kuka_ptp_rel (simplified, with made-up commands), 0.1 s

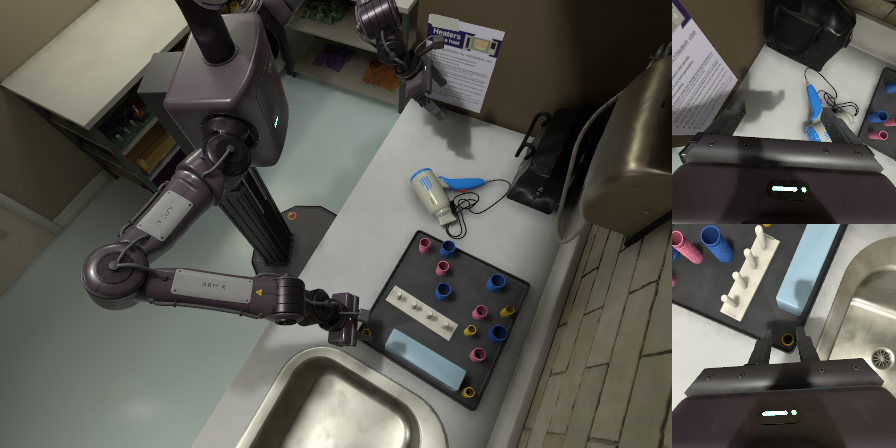R joints 53 116 -80 122 -32 -3 -83, 377 -493 989, 50 0 -87, 0 -100 0, 34. L joints 117 34 -105 115 -72 -19 -14, 553 88 1151, 64 -4 -77, -6 -100 0, 110. Torso joints 801. Base. Camera 428 -661 1907, -15 44 -89, 99 8 -12

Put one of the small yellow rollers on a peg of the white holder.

R: PTP_REL {A1 -0.28, A2 -0.33, A3 -0.68, A4 -0.37, A5 0.85, A6 -0.20, A7 -0.38}
